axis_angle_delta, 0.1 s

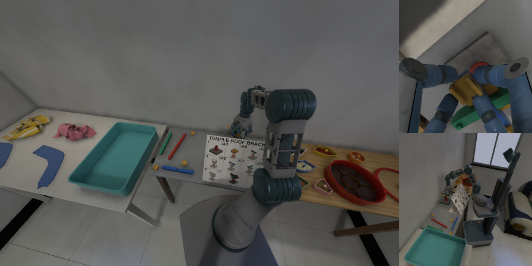R 489 -246 917, -3 -1 -100, 95 -31 -3, 36, tips 0 -27 157, 27 0 157, 0 27 157, -27 0 157. Base. Head -15 48. Camera 16 142 1553, 65 -17 -74, -26 -97 0

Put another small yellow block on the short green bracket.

gripper: 4.3; thumb: 0.0 -0.3 0.0; index: 0.3 0.0 0.0; middle: 0.0 0.3 0.0; ring: -0.3 0.0 0.0
base: 0.0 0.0 0.0
